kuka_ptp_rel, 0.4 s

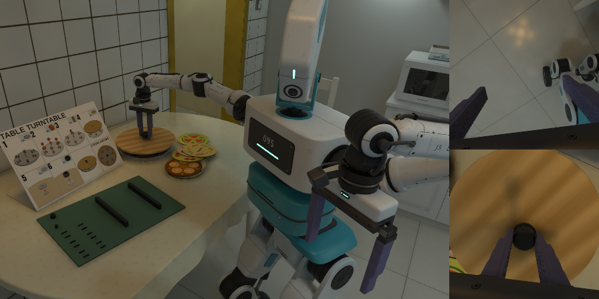R joints 29 91 -40 40 99 -84 88, 242 -794 85, 0 0 -100, 66 -75 0, 35. L joints 24 126 2 118 133 -98 24, 270 386 342, 0 0 -100, 0 -100 0, 128. Torso joints 307. Base. Camera 716 690 820, -47 -75 -47, -86 50 5

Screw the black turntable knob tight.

R: PTP_REL {A1 -1.21, A2 0.75, A3 -0.43, A4 0.83, A5 1.59, A6 0.91, A7 48.14}
R: GRIP(23.8)
L: PTP_REL {A1 0.12, A2 -0.04, A3 -0.09, A4 0.01, A5 -0.03, A6 -0.04, A7 -0.02}
